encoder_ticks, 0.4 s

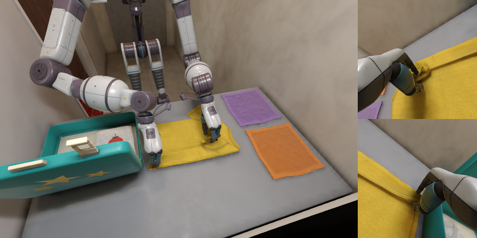R joints 60 32 -66 98 11 -75 65, 741 -94 36, 9 -9 -99, 99 -8 10, 19, tips 21 30 153, 22 86 155, 9 54 92. L joints 27 12 -14 106 -4 -72 25, 707 180 36, 13 2 -99, -98 -14 -14, 20, tips 21 -30 153, 23 -86 154, 9 -54 92. Torso joints 525. Base. Camera 1086 -107 690, -61 21 -76, 31 95 2
2726,2416,1303,3165,2177,1189,2786,19,21,30,153,22,86,155,9,54,92,2351,2182,1889,3254,2004,1229,2331,20,21,-30,153,23,-86,154,9,-54,92,525,0,0,2048

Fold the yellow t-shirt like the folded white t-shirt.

2733,2415,1308,3162,2217,1178,2771,19,21,31,153,22,86,155,9,54,93,2369,2180,1892,3249,2027,1179,2320,19,21,-30,153,23,-85,154,9,-53,92,525,0,0,2048
